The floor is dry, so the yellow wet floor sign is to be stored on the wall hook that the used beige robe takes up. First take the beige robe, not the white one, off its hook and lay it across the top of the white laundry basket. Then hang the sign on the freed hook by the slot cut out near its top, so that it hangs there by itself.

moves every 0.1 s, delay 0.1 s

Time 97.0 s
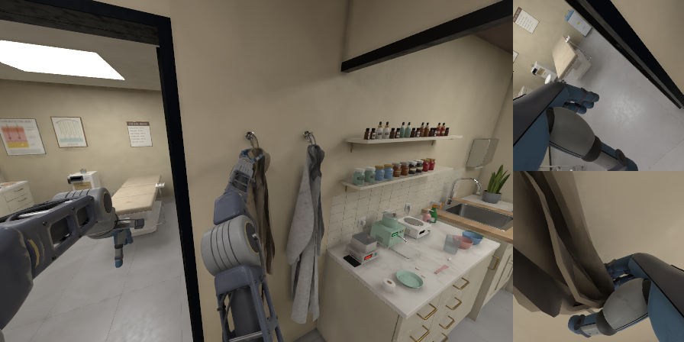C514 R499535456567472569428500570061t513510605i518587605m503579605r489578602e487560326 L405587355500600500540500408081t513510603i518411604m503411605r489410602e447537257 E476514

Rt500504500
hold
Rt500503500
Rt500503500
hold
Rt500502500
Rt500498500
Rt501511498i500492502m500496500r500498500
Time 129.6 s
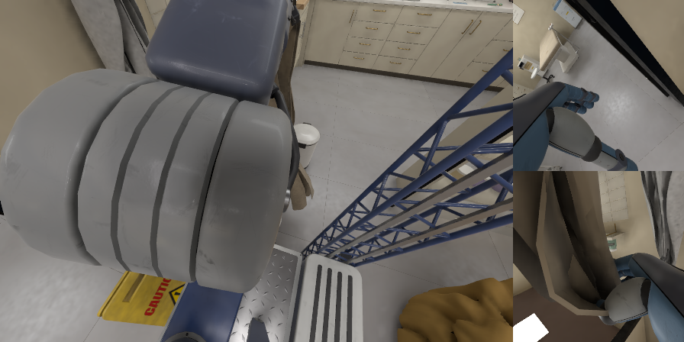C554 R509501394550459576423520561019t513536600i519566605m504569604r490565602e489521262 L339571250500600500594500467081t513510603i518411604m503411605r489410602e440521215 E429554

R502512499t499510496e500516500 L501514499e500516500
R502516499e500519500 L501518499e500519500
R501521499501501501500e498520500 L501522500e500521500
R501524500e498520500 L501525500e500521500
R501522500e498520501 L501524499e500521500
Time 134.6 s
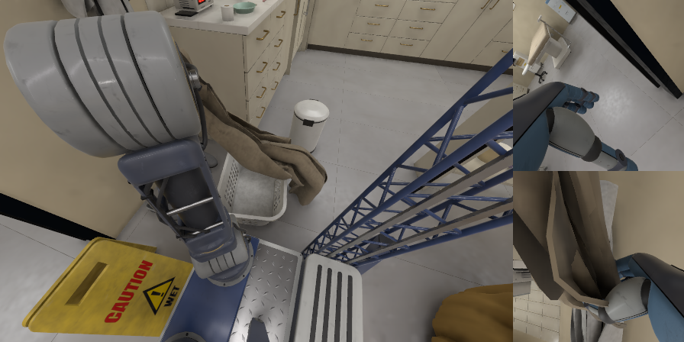C554 R425563405502468595426563523018t516535601i517565605m503567604r490565602e471521288 L339571250500600500594500467081t513510603i518411604m503411605r489410602e440521215 E429554

R468541503495495492500
R469541503495495492500
R470541503495495491500t492512494i501488498e482510528
R471542503495495491500e481512528
R471543503494496491500e478514527
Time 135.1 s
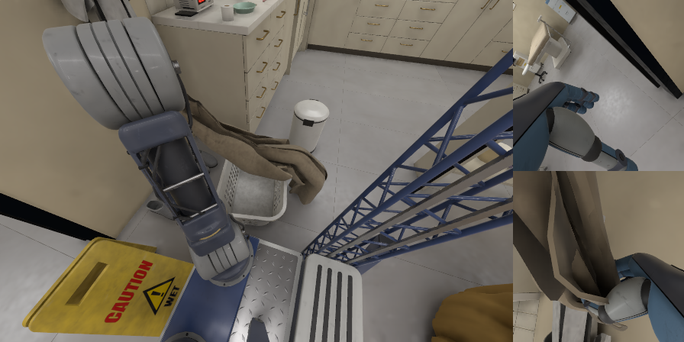C554 R408586407492477597434574512018t516535601i517565605m503567604r490565602e461526303 L339571250500600500594500467081t513510603i518411604m503411605r489410602e440521215 E429554

R471543503494496491500e476516525
R472542503495496491500e474518523
R472543503495496490500e471520521
R472544502495496490500t491513494e465522515
R473544502495497490500e459524509
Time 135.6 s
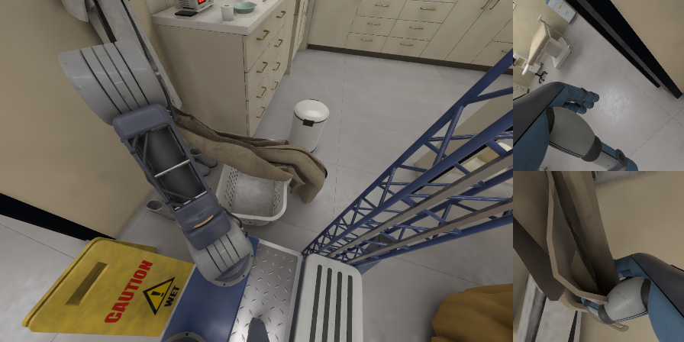C554 R393611409485486598446584503018t516535601i517565605m503567604r490565602e445536315 L339571250500600500594500467081t513510603i518411604m503411605r489410602e440521215 E428554

R473544502495497490500e456527505
R474544502495497490500
R474545502494498490500
R474544503494498490500t490513493e459535500
R474544503495497490500e460538499
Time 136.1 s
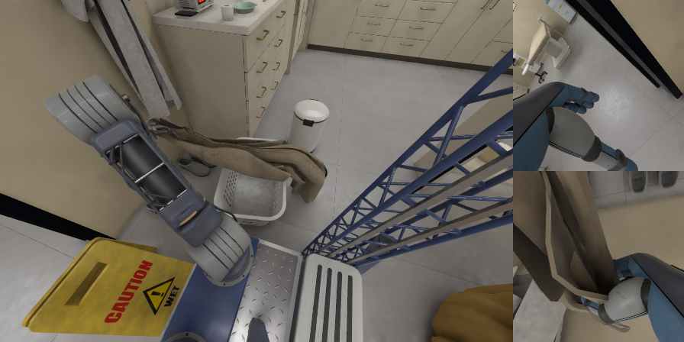C554 R378637411481497598460592495018t516535601i518565605m503567604r490565602e422553318 L339571250500600500594500467081t513510603i518411604m503411605r489410602e440521214 E428554

R475545502495498490500e465540500
R477546503495499490500
R478546502495498489500
R481548502495498489500
R484549501495498489500
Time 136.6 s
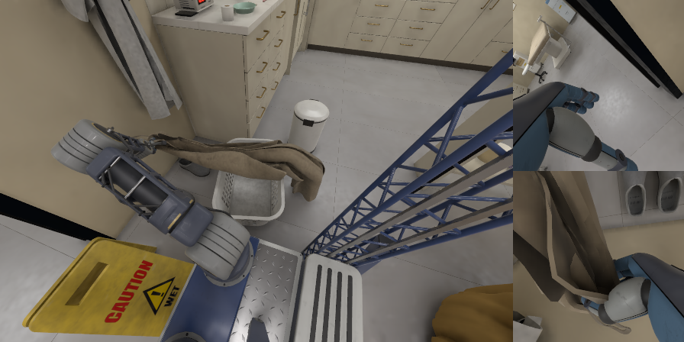C554 R366663413479507597476596488018t516535601i517564604m503567604r490565602e404577317 L339571250500600500594500467081t513510603i518411604m503411605r489410602e440521215 E429554

R486550501495499488500t490514493m502494499
R489551501495499487500
R492552500495499487500
R495552500496499488500
R497551500496500488500t490515492i501490499
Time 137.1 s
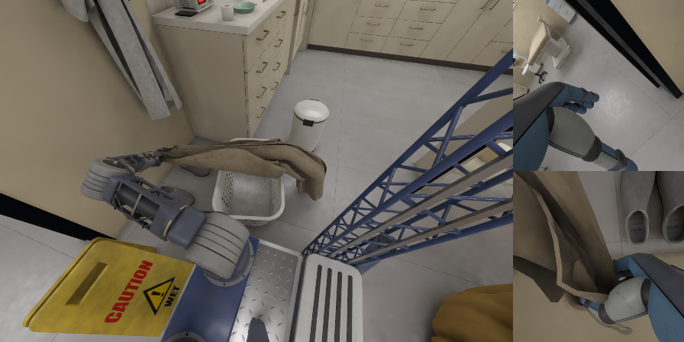C554 R361692413480517597496598481018t516535601i517564604m504567604r490565602e396608315 L339571250500600500594500467081t513510603i518411604m503411605r489410602e440521215 E428554

R498548501496500488500t491520490i501486497m501490498r500496500
R498543500496500489500
R499533500497500491500
R500522500497499493500t490519491r500496499
R500510501
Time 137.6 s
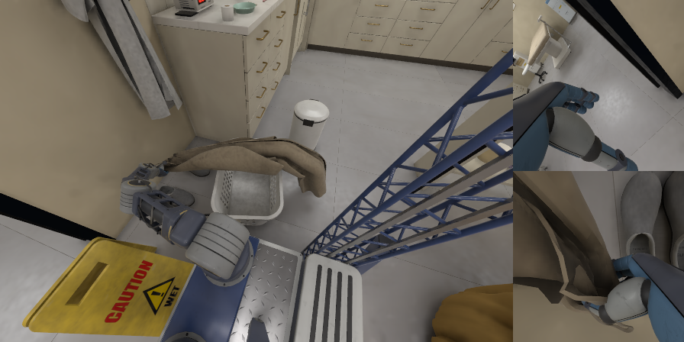C554 R360714413484526595513596476017t515535601i519562604m504567604r490560601e402633319 L339571250500600500594500467081t513510603i518411604m503411605r489410602e440521215 E429554

Rt491519490i500488498m501489497r500496500
hold
Rr500498500
R502498501t492518490i499489498r500501500
R506503500500500498500
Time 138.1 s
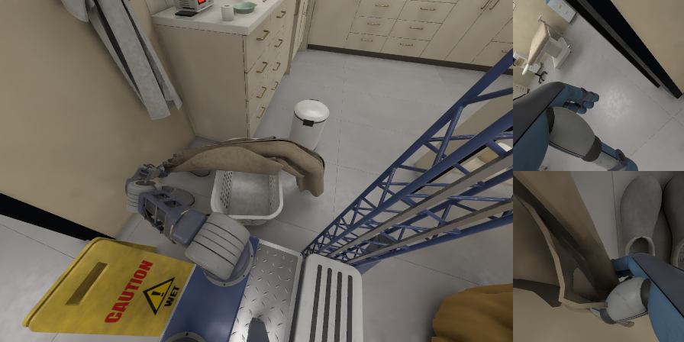C554 R360714413484526595513596476016t513535601i519561604m504567604r489561602e403634320 L339571250500600500594500467081t513510603i518411604m503411605r489410602e440521215 E429554

R510508500500500496500i499490498r500498499e503512499
R513513499499500495500m501489498r501495499e504515499
R514514498499500495500e505513501
R514515499500500495500e506513502
R515515499500500495500e506512503
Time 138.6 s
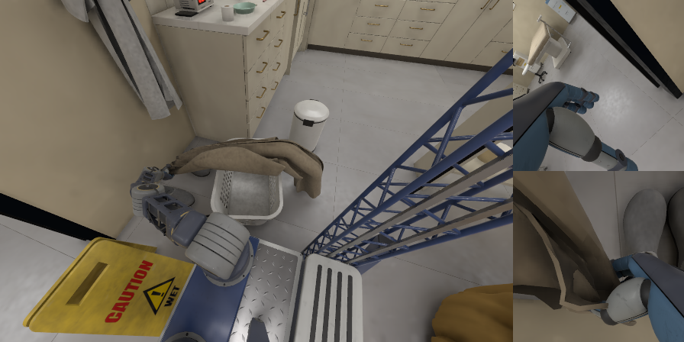C554 R367723412487528595522594475016t512535601i519561604m504567604r490561602e405641319 L339571250500600500594500467081t513510603i518411604m503411605r489410602e440520215 E428554

R514513499499499495500e505512503
R512510499499500496500e505510503
R507506499e503507503
R502502499500500499500e501503502
R500498500500500499500
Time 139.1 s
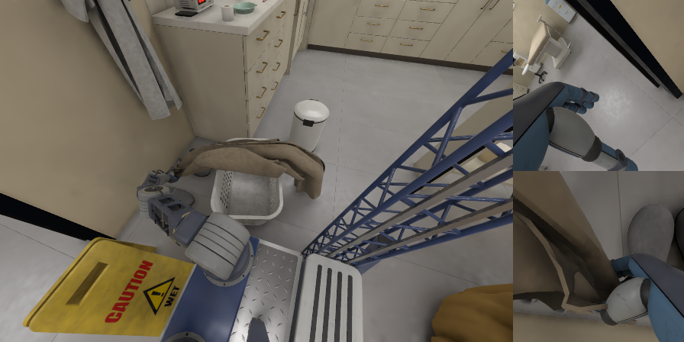C554 R371727412489529595526593474016t511535601i519561604m504567604r490561602e407645320 L339571250500600500594500467081t513510603i518411604m503411605r489410602e440520215 E429554

hold
hold
hold
hold
Rt496518491
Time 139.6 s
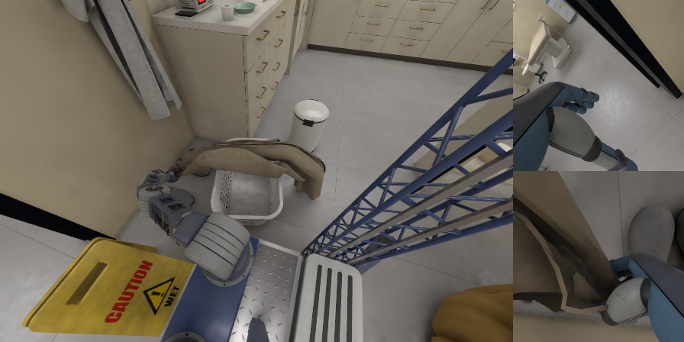C554 R371727412489529595526593474016t510535601i519560604m504568604r490561602e407645320 L339571250500600500594500467081t513510603i518411604m503411605r489410602e440521215 E429554

R500498500
hold
hold
hold
R500499500t498510496i499496499m501494499r500497499
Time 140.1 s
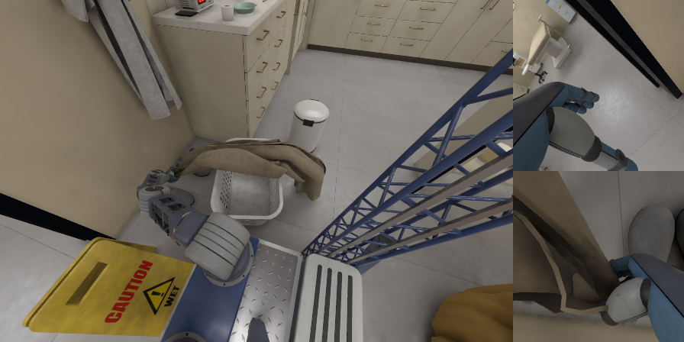C554 R371726412489529595526593474016t510535601i519560604m504568604r490561602e407645320 L339571250500600500594500467081t513510603i518411604m503411605r489410602e440521215 E429554

Rt501500500i500500501m500499500r500499500
Rt500498500i500502500m500502500r500502500
Rt499496500i500504500m500504500r500504500
Rt500481502i500510500m500511500r500511500
R500498500t501473503i499516500m500514500r500512500
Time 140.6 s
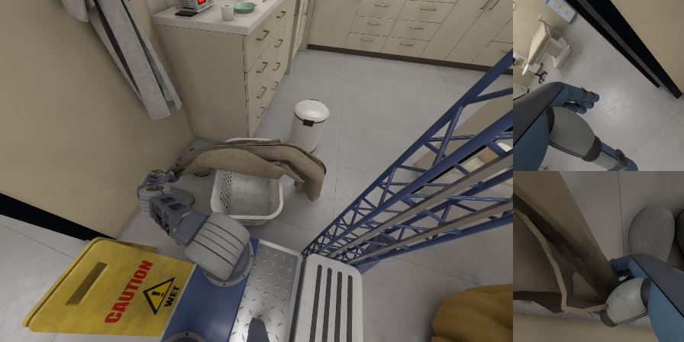C554 R371726412489529595526593474035t510525602i520568605m504575605r489569602e408645320 L339571250500600500594500467081t513510603i518411604m503411605r489410602e440521215 E429554

Rt502477503i498516500m500508501r500508500
Rt502486501i497512499m500499500
Ri498507499m500493500
Rt501497500i498503500m500494500
Ri500498500m500496500
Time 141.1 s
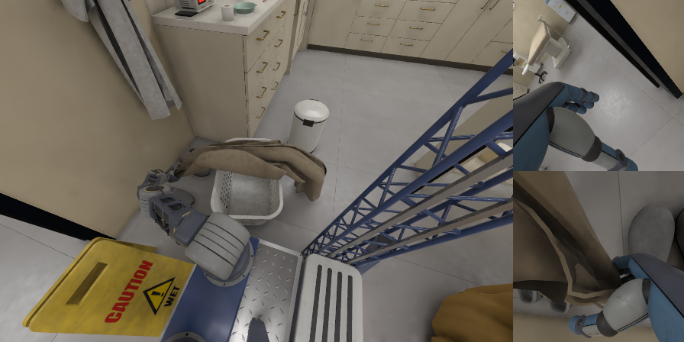C554 R371726412489530595526593474062t512506604i517584604m504577605r489574602e407645320 L339571250500600500594500467081t513510603i518411604m503411605r489410602e440521215 E429554

Ri501491501m500496500
Ri501490501
Rm500496500
hold
Rt500498500m500499500r500502500
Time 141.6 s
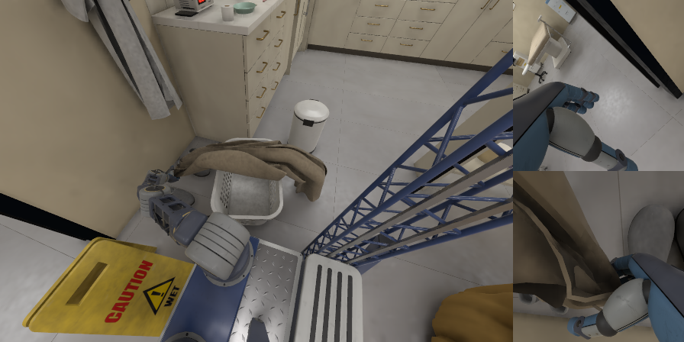C554 R371726412489530595526593474057t512505604i517576605m504574605r489574602e408645320 L339571250500600500594500467081t513510603i518411604m503411605r489410602e440521215 E429554

R498497495t500488500i500507501m499511501r500512500
R495495488i500509500m499514500
R491491480i500508500m500512500
R491487474i501507498m500504499
R493479470i500502500
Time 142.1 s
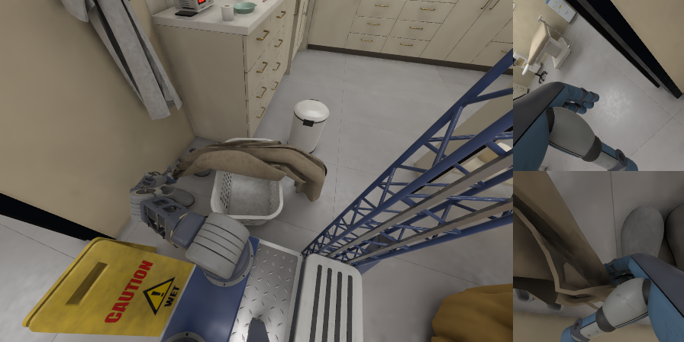C554 R367723405489529595526593474081t512493604i518586605m503587606r490586602e400639312 L339571250500600500594500467081t513510603i518411604m503411605r489410602e440521215 E429554

R499471468
R503467468
R506469471500501500500
R506475477i500499500
R505481484 L501499500
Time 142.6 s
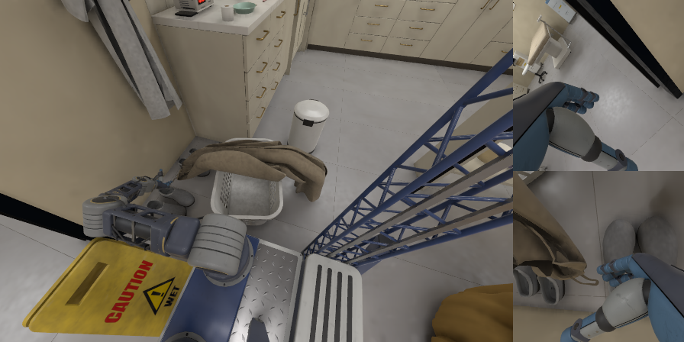C554 R368708388489529595526593474080t512493604i518585605m503586605r489586602e389618295 L339571250500600500594500467081t513510603i518411604m503411605r489410602e440521215 E429554

R503489491
R501495497
hold
hold
hold
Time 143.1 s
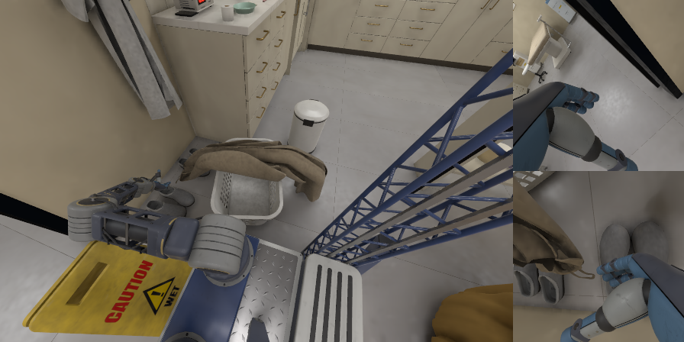C554 R369706387489530595526593474080t512493604i518585605m503586605r489586602e388614293 L339571250500600500594500467081t513510603i518411604m503411605r489410602e440521215 E429554

hold
hold
hold
hold
hold
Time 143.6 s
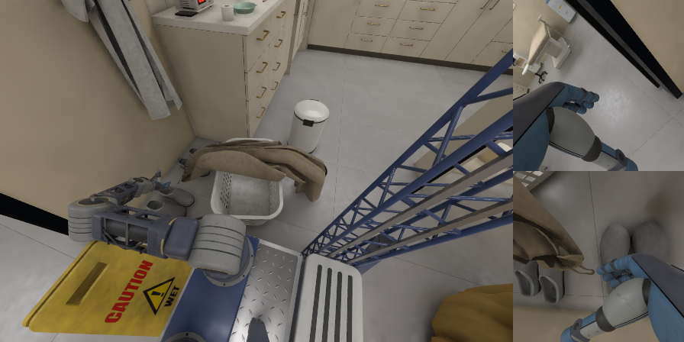C554 R369706387489529595526593474080t512493604i518585605m503586605r489586602e389614293 L339571250500600500594500467081t513510603i518411604m503411605r489410602e440521215 E429554

hold
R501499501
hold
hold
hold
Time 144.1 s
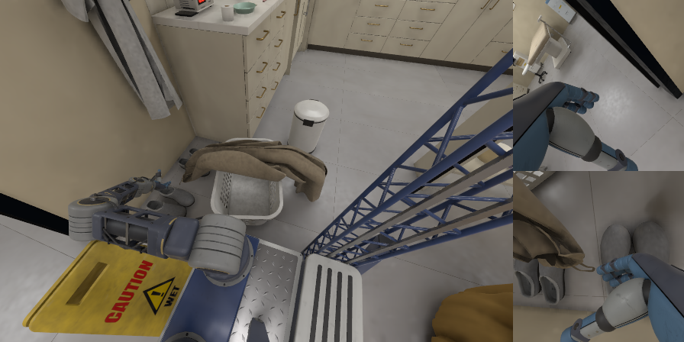C554 R369706387489530595526593474080t512493604i518585605m503586605r489586602e389615293 L339571251500600500594500467081t513510603i518411604m503411605r489410602e440521215 E429554

hold
hold
hold
hold
hold
